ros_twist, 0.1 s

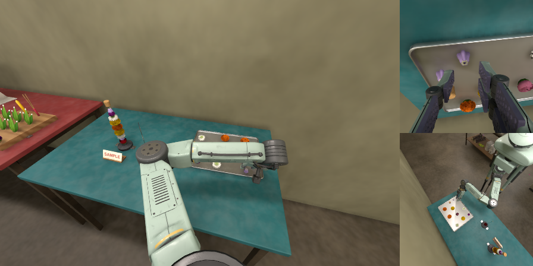R 700 -149 57, 50 7 -86, 10 99 14, 35. Base. Head 8 39. Camera 241 11 598, 77 10 -63, 13 -99 0

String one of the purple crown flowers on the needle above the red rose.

twist: {linear: {x: 0.006, y: 0.006, z: -0.069}, angular: {x: 0.00, y: 0.00, z: 0.00}}
gripper: {position: 0.035}
cmd_vel: {linear: {x: 0.000, y: 0.000}, angular: {z: 0.00}}
head: {pan: 0.00, tilt: 0.00}
